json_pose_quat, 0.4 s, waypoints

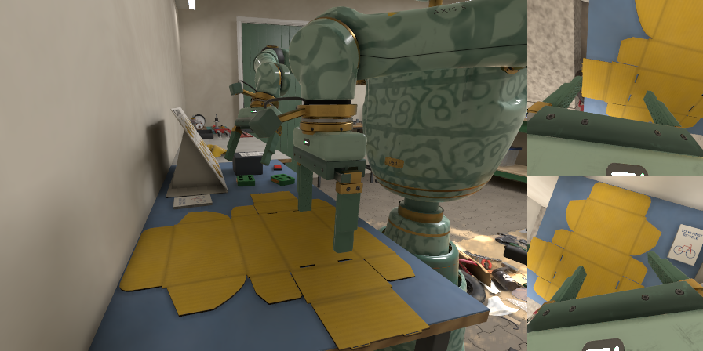R 574 -67 156, 46 25 -85, 40 -91 -5, 110. L 585 230 125, -1 0 -100, -22 -97 0, 110. Base. Camera 793 490 278, -41 -87 -27, -90 43 -1
{"right": {"position": [0.574, -0.067, 0.156], "rotation": [0.080, -0.944, -0.191, -0.258], "gripper": 0.110}, "left": {"position": [0.585, 0.230, 0.125], "rotation": [0.001, 0.994, -0.113, -0.004], "gripper": 0.110}, "base": [0.000, 0.000, 0.000]}

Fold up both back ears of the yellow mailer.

{"right": {"position": [0.535, -0.126, 0.136], "rotation": [0.034, -0.994, -0.001, -0.104]}, "left": {"position": [0.585, 0.231, 0.125], "rotation": [0.008, 0.994, -0.110, -0.004]}}
